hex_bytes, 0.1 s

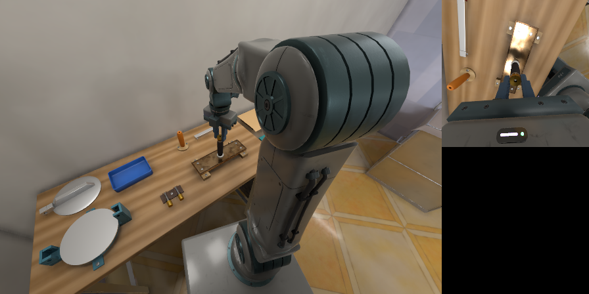R -3 434 453, 0 100 -1, 84 -1 -55, 23. Camera 580, 0 74 67, 100 0 0

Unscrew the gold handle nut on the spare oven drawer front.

7FF7FF8007F780A5CDFF0
